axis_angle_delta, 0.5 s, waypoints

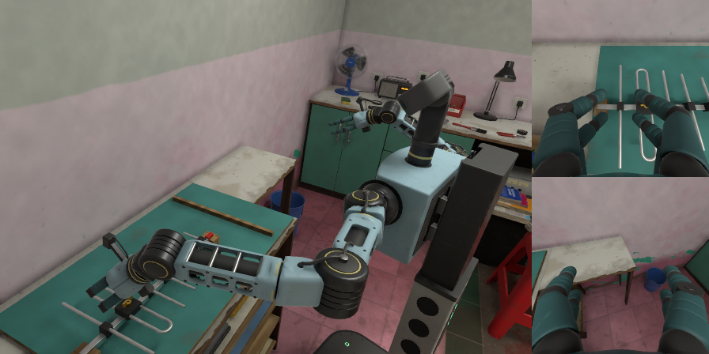R 502 -402 291, 87 0 -50, 0 -100 0, 112, tips 19 -66 131, 19 66 131, -19 66 131, -19 -66 131. L 385 714 206, 66 18 -73, 26 -97 -1, 35, tips 19 26 131, 19 -25 131, -19 -25 131, -19 25 131. Base. Camera -201 963 804, 55 -69 -47, -75 -65 9

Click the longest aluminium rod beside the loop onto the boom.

right position: 0.0 0.0 0.0; rotation: 0.96 -0.03 0.27 0.1; thumb: 0.0 0.0 0.0; index: 0.0 0.0 0.0; middle: 0.0 0.0 0.0; ring: 0.0 0.0 0.0
left position: 0.0 -0.1 0.3; rotation: -0.37 -0.48 -0.80 0.2; gripper: 3.5; thumb: 0.0 0.0 0.0; index: 0.0 0.0 0.0; middle: 0.0 0.0 0.0; ring: 0.0 0.0 0.0
base: 0.0 0.0 0.0
